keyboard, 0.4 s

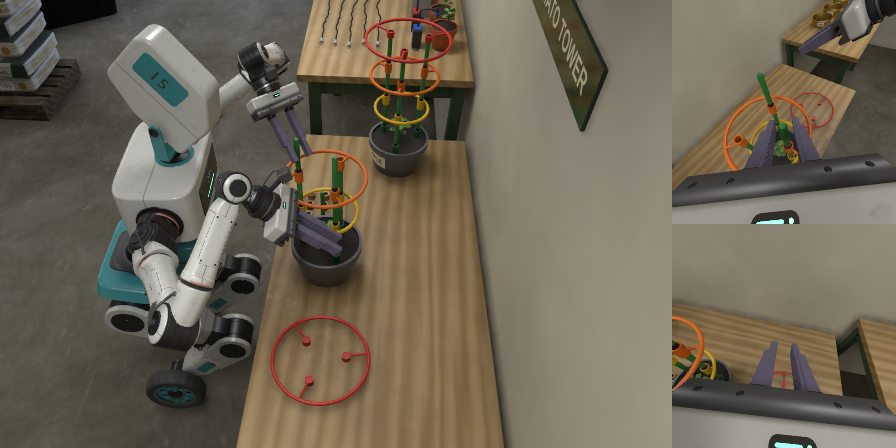R -8 912 796, 77 64 -1, -1 0 -100, 25. L -93 887 1066, 43 69 -58, -80 0 -60, 30. Base. Camera 1333, 0 73 68, 100 1 0

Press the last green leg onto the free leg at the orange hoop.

L> a28 r16 w51
